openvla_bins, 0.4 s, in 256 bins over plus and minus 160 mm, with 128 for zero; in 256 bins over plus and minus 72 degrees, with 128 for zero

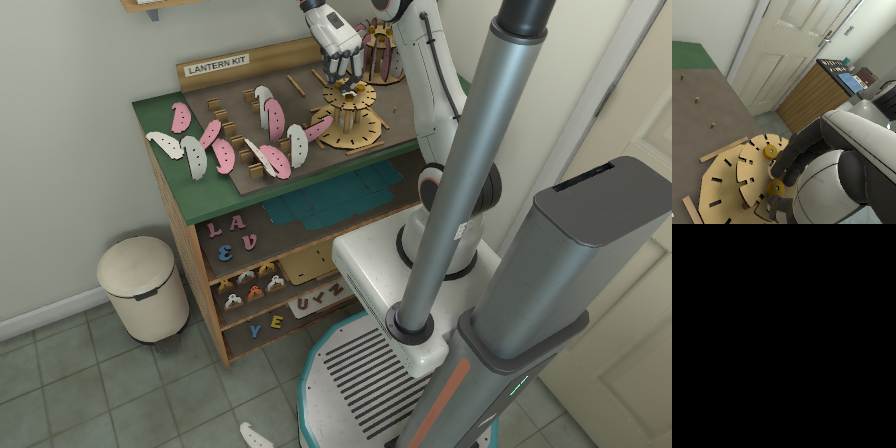R 9 -382 1244, -7 66 75, 81 48 -34, 22, tips 21 45 176, 34 88 178, 9 88 177, -14 58 83, -31 58 75. Base. Camera 1699, 7 -65 -75

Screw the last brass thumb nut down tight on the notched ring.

128 128 128 134 77 69 45 128 127 129 128 128 128 128 129 128 128 127 133 128 126 132 128 128 128
